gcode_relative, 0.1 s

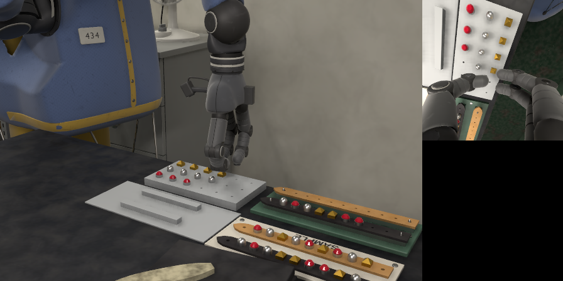R 702 -135 38, 1 0 -100, -39 92 -1, 14, tips 0 -19 159, 15 17 160, -15 17 160. Base. Camera 1312 -801 396, -66 68 -32, 72 70 0

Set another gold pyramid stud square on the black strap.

G4 P0
